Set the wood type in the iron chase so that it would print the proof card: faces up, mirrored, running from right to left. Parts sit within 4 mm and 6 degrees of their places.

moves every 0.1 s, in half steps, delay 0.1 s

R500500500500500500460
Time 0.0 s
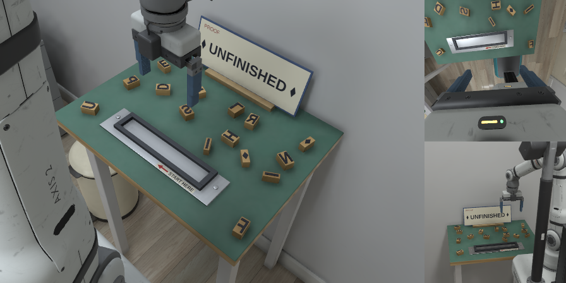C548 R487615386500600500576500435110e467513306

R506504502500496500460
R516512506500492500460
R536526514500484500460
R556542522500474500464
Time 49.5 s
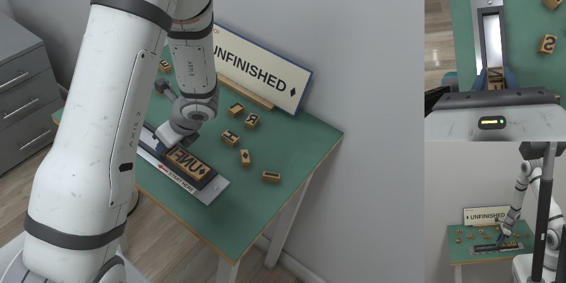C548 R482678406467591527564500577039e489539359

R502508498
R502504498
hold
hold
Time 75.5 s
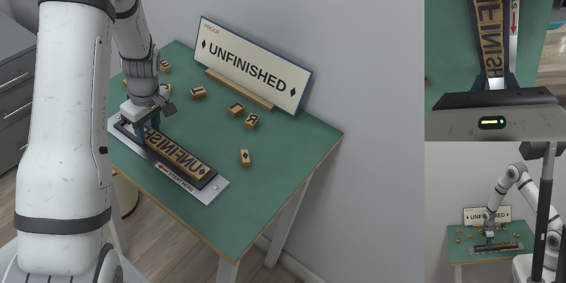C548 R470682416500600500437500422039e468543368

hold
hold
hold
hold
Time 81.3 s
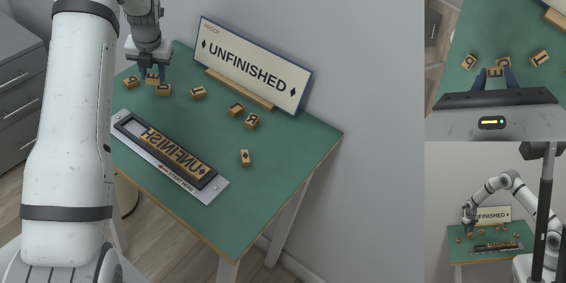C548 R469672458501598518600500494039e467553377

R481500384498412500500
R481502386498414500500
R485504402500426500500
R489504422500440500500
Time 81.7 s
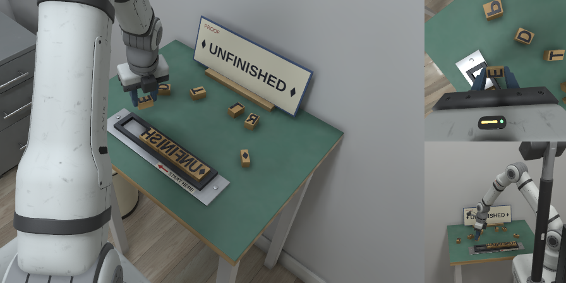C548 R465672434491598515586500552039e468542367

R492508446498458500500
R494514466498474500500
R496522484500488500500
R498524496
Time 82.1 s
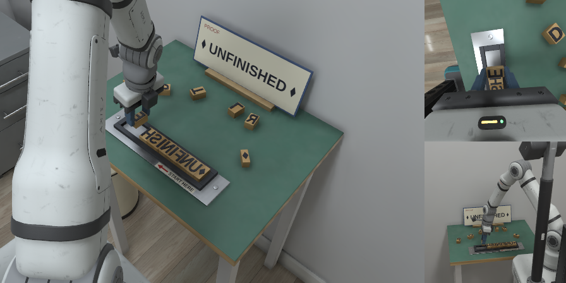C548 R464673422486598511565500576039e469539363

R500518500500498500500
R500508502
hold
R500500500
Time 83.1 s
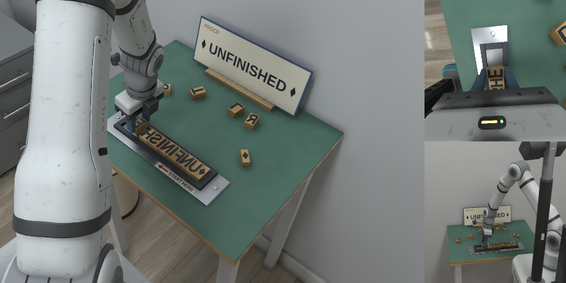C548 R464677421486598511563500577039e469541365

R504504496
R500508498
R500512498
R502514498
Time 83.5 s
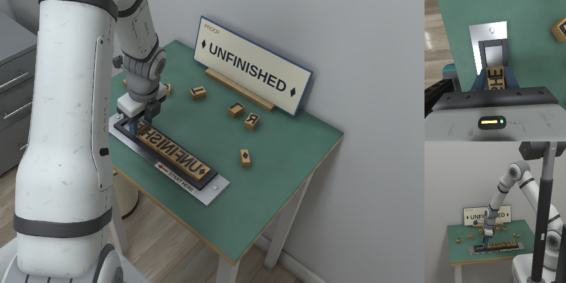C548 R465679420486598511564500577039e470541366

R502514498
R502510498
R502504498
hold
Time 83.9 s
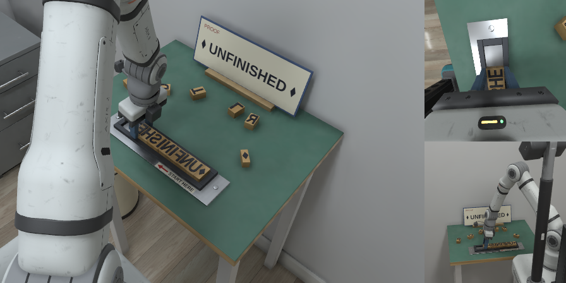C548 R465681420486598511564500577039e470543367

hold
hold
R502500498500500498515
hold
R500500500500500500500
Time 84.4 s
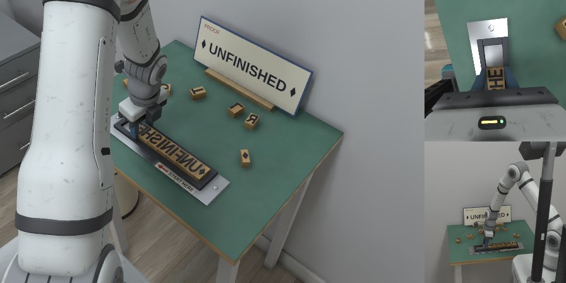C548 R466681420487598511564500577039e470543367

hold
R500500500
hold
hold
hold
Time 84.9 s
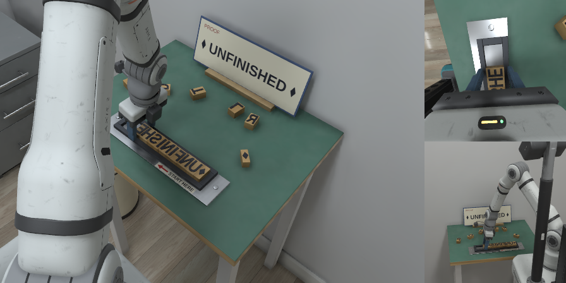C548 R466681420487598511564500577054e470543367

R500484500
R500470502
R502464510500506498500
R506468522498514498500
R510478546496528496500
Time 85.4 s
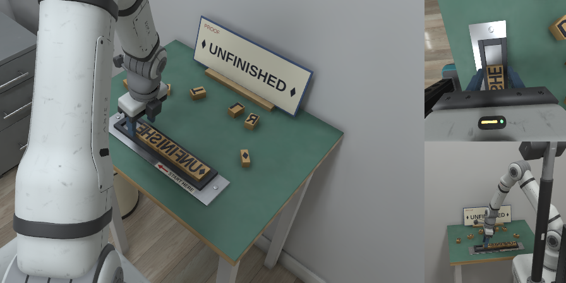C548 R466677420487599511565500576054e470540365

R515486570494540494500
R519496590490552494500
R523500602490560494500
R525500608488564494500
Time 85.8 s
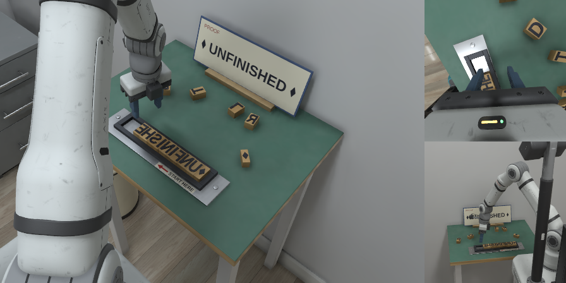C548 R469673433493599509582500557054e469544368

R525498606488564494500
R521500594490556496500
R517506576494546498500
R512510552496532500500
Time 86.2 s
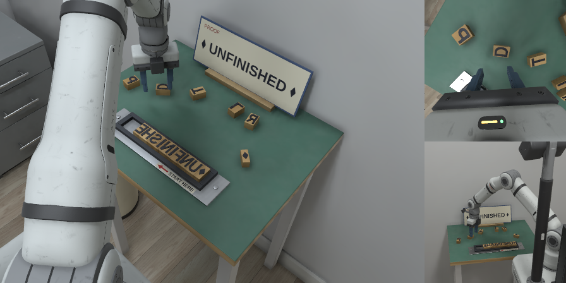C548 R473674454500600502598500518054e469558380

R508516532498520500500
R502514514
R500508504500502500500
hold
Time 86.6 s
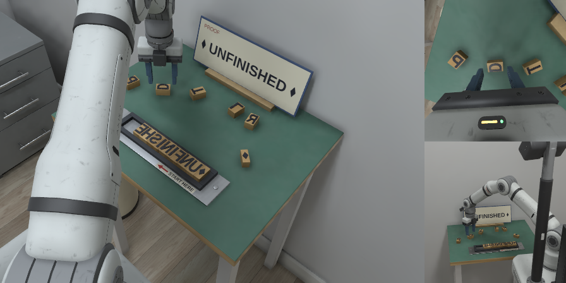C548 R475676462500600500600500502054e470566385

R500502500
hold
hold
hold
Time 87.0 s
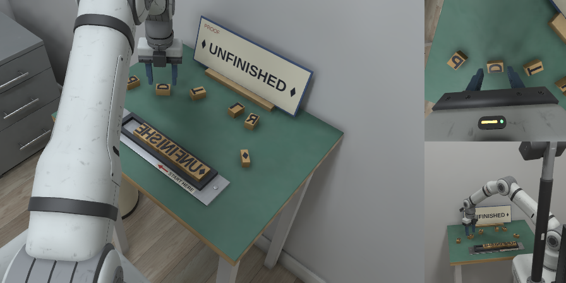C548 R475677462500600500600500502054e470567385

R500510500
R500520500
R500528500
R500524500500498500489
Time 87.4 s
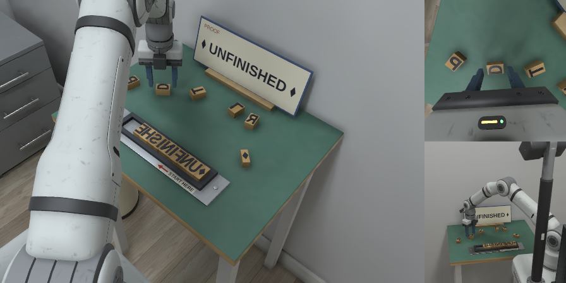C548 R475680462500600500600500502054e470568385

R500518500
R500510500
R500504500
hold
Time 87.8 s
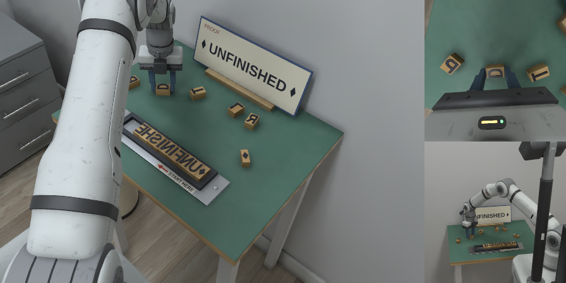C548 R475683462500600500600500503043e470570387

R500500500500500500487
hold
hold
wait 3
R500482500
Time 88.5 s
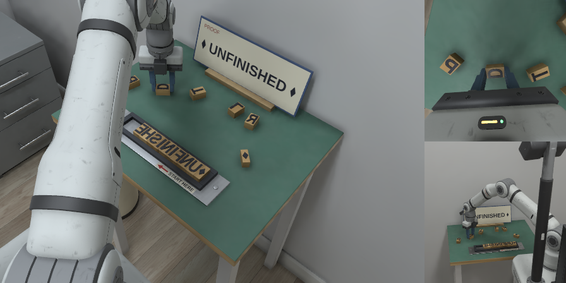C548 R475683462500600500600500503039e470571387

R500466498
R496452490502494500500
R490456476500486500500
R482464458500474500500
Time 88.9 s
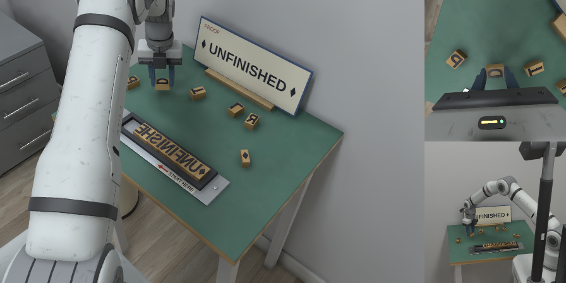C548 R475676461500600501600500506039e470567385

R476476440498462500500
R469488420500448500500
R463494408500440500500
R459498402500436500500
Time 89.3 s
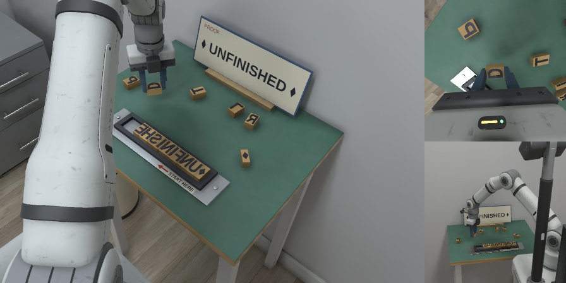C548 R470672448500600501594500534039e468555378

R461500404498438500500
R467502416498446500500
R473504432498456500500
R480508454500470500500
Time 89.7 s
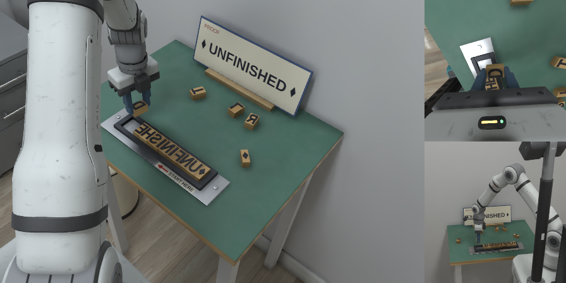C548 R462672430500600500573500569039e464544369

R488514472500480500500
R494520486
R498524496
R500518500
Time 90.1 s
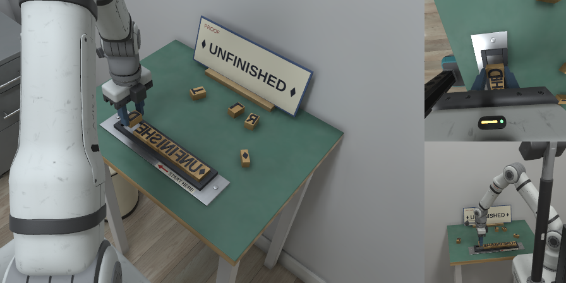C548 R460676424500600500564500577039e462543367

R502510502
hold
R500500500
hold
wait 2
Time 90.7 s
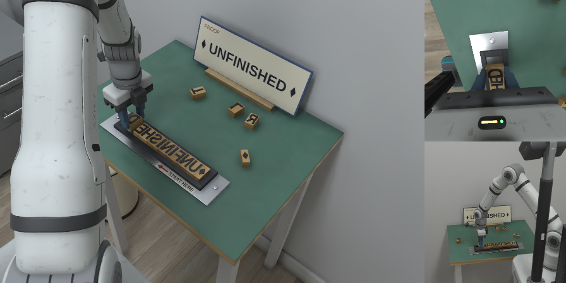C548 R460678424500600500564500577039e462544369

R502502498
R504506496
R504510496
R502514498
R502516500
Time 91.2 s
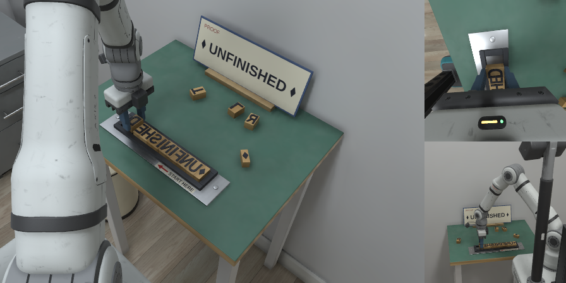C548 R461679424500600500564500577039e462545369

R502514498
R502510498500498500500
R502504498
hold
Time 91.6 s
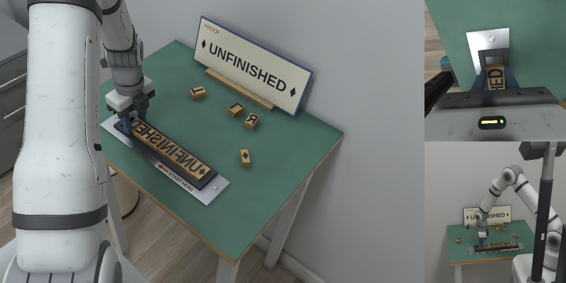C548 R461682423500600500563500578039e463546371

hold
R500500498
hold
hold
R500500500500500500515
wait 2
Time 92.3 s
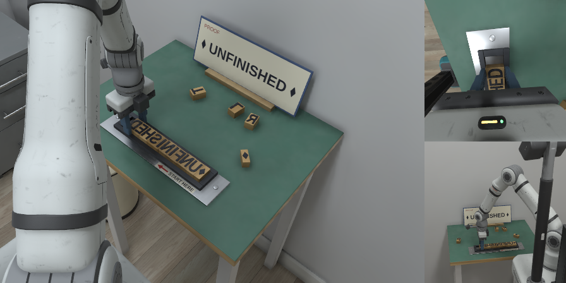C548 R461682423500600500563500578046e463546371

hold
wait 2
R500486500
R502470498500502500500
R508462496500510500500
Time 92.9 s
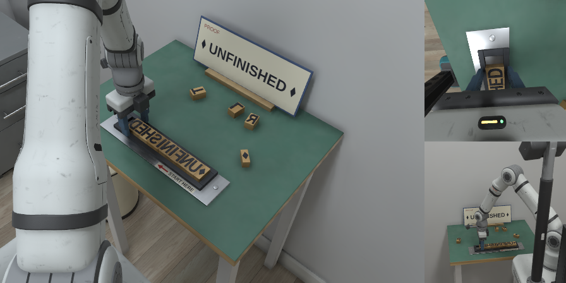C548 R461681423500600500563500578054e463546370

R518466492500520500500
R536476488500536500500
R554484484500552500500
R572492479500568500500
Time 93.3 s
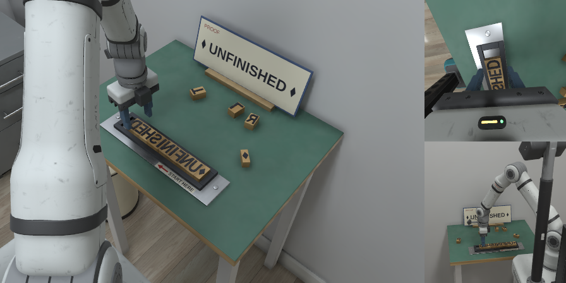C548 R465674422500600500573500568054e465541366

R582498475500580500500
R586500473500584500500
R586498473500586500500
R586498473500586500500
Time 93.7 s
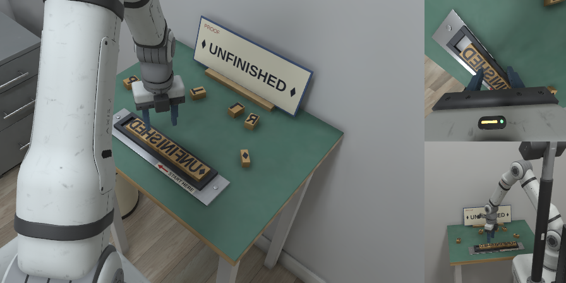C548 R480673417500600500597500522054e473539363

R586500473500586500500
R588500473500586500500
R588500473498586500500
R586500473498586500500
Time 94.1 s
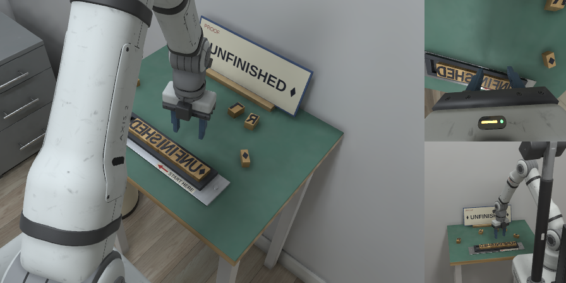C548 R498673412500600500593500463054e483538360

R586500473500586500500
R586500473500586498500
R584500473500584498500
R572502477500572500500
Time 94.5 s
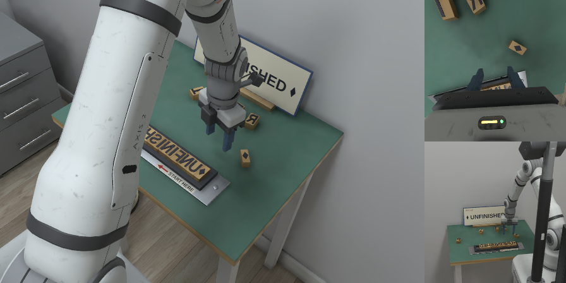C548 R515673406500600500555500417054e493539357

R560504482500560500500
R540510488500540500500
R524516492500524500500
R510514496500512500500
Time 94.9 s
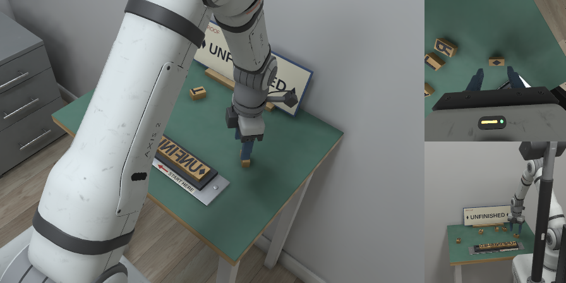C548 R528674402500600500515500401054e500540356

R504510498
R500504500500500498500
hold
hold
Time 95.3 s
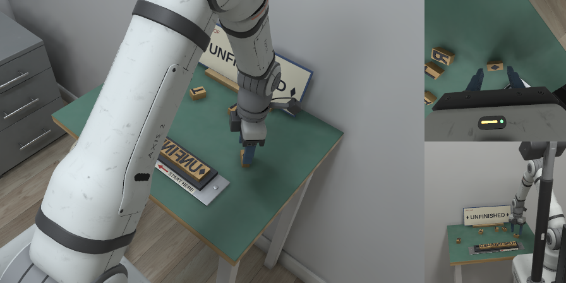C548 R529677402500600500510500400054e502542357

hold
hold
R500510500500498500500
R498520500
R498526500500498500500
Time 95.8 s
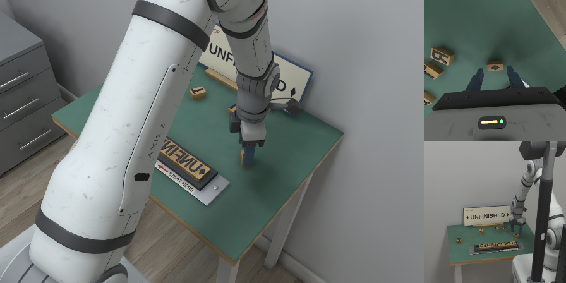C548 R529678402500600500511500401054e501542357

R500524500500500500489
R500518500
R500510500
R500504500
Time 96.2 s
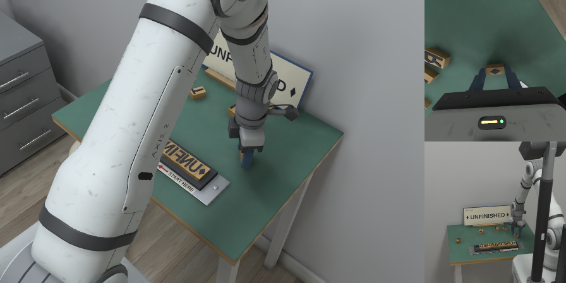C548 R529682402500600500511500401043e503545359

hold
R500500500500500500487
hold
hold
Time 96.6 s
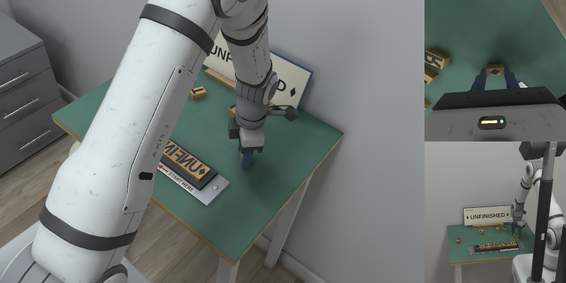C548 R529683402500600500511500401039e503545360

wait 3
R500484500
R498466500
R488454504500502500500
R472454510500508500500
